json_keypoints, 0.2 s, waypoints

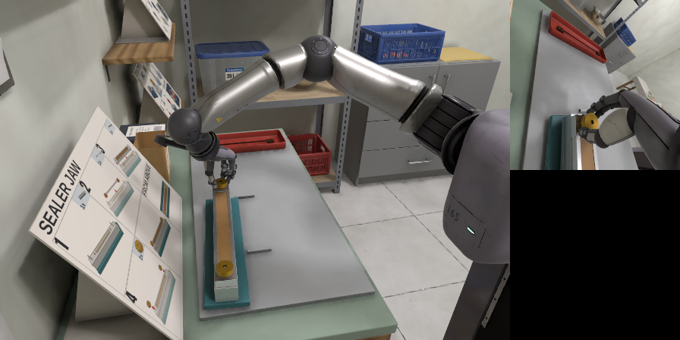R 496 -318 87, 0 1 -100, -71 -70 -1, 22, tips 13 22 104, 20 55 105, 5 57 105, -8 34 50. Base. Camera 525 413 544, -13 -85 -51, -99 16 -1
{"arm": {"points": [495.8, -318.3, 206.9, 510.9, -303.1, 87.1, 481.3, -332.2, 86.8], "thumb": [12.5, 21.9, 104.1], "index": [19.9, 55.0, 105.2], "middle": [5.1, 57.2, 104.6], "ring": [-8.3, 33.7, 49.5]}, "base": [0.0, 0.0, 0.000]}

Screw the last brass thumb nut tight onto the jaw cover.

{"arm": {"points": [494.2, -318.1, 206.8, 508.1, -316.5, 86.9, 481.4, -319.0, 86.8], "thumb": [14.8, 42.5, 98.0], "index": [18.3, 44.1, 102.1], "middle": [4.5, 48.2, 101.4], "ring": [-8.3, 34.7, 47.8]}}
